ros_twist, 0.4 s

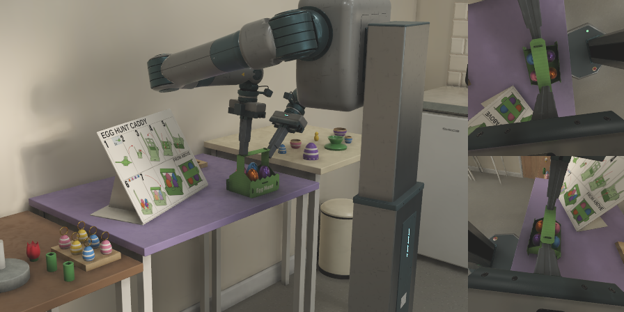R 385 -207 118, 15 69 -71, 98 -21 0, 0. L 411 -83 151, 2 10 -99, -98 22 0, 0. Base. Camera -635 1585 661, 53 -81 -26, -84 -55 0

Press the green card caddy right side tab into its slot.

right_twist: {linear: {x: -0.030, y: -0.142, z: 0.091}, angular: {x: 0.00, y: 0.01, z: 0.00}}
right_gripper: {position: 0.050}
left_twist: {linear: {x: 0.000, y: 0.082, z: 0.161}, angular: {x: -0.08, y: 0.00, z: 0.00}}
left_gripper: {position: 0.050}
cmd_vel: {linear: {x: 0.000, y: 0.000}, angular: {z: 0.000}}
